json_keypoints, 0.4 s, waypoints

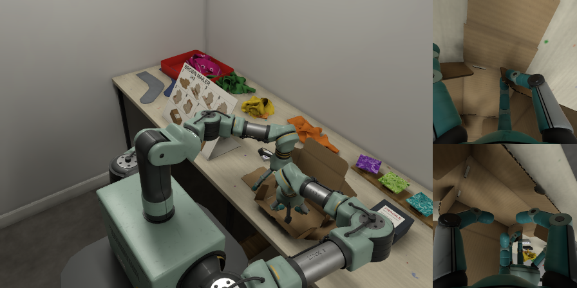R 546 15 78, 38 16 -91, -21 97 8, 41, tips 0 -29 133, 25 14 133, -25 14 133. L 619 140 45, 5 0 -100, 68 73 4, 67, tips 0 10 146, 93 -54 131, -5 -4 145. Base. Camera -149 -433 984, 48 61 -63, 80 -60 3
{"right": {"points": [500.6, -4.4, 187.7, 552.5, -15.2, 75.7, 539.7, 44.5, 80.8], "thumb": [0.0, -28.9, 132.7], "index": [24.9, 14.4, 133.2], "middle": [-24.6, 13.9, 132.6]}, "left": {"points": [612.9, 139.3, 165.2, 648.2, 171.5, 46.9, 589.5, 107.9, 43.8], "thumb": [0.0, 9.9, 146.4], "index": [92.9, -53.7, 131.1], "middle": [-5.4, -4.0, 145.1]}, "base": [0.0, 0.0, 0.000]}

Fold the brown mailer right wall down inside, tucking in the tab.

{"right": {"points": [422.0, -4.8, 168.0, 495.0, -12.1, 68.3, 467.7, 41.9, 62.9], "thumb": [0.0, -29.0, 132.8], "index": [24.3, 14.3, 132.7], "middle": [-24.4, 13.7, 132.5]}, "left": {"points": [612.7, 139.5, 163.9, 642.4, 166.0, 45.3, 594.6, 114.1, 42.7], "thumb": [0.0, -2.2, 140.6], "index": [93.1, -53.9, 130.9], "middle": [1.4, 0.4, 140.9]}, "base": [-0.1, 0.0, 0.000]}
